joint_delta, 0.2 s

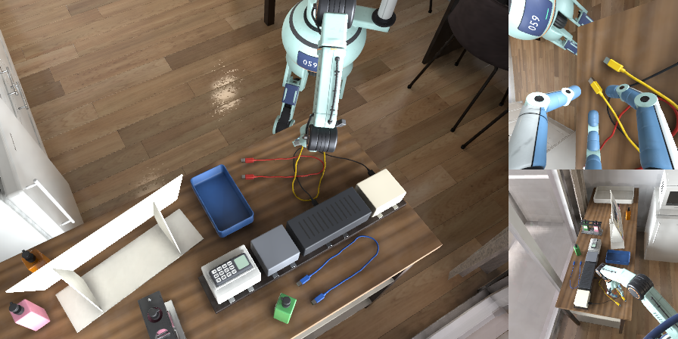R joints -9 52 70 -5 88 -2, 453 56 69, -59 -17 -79, 77 17 -61, 44, tips 0 -30 146, 26 15 146, -26 15 146. Torso joints 280. Base. Camera 1274 105 1190, -49 -14 -86, -28 96 0

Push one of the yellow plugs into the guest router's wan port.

R484499539462484440499t500500500i500500500m500500500 B500500500
